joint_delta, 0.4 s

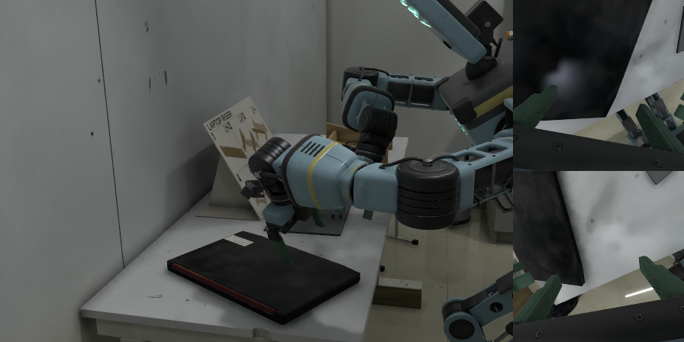R joints 130 7 -96 111 -105 67 -37, 421 112 110, 24 34 -91, -52 -75 -42, 108. L joints 119 52 -85 88 112 -91 3, 525 270 101, -24 -33 -91, -51 -76 41, 110. Torso joints 313. Base. Camera 419 1461 609, 16 -95 -28, -99 -15 -4

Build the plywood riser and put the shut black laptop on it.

R500500500500500500500500 L500500500499500500500500 B515566491
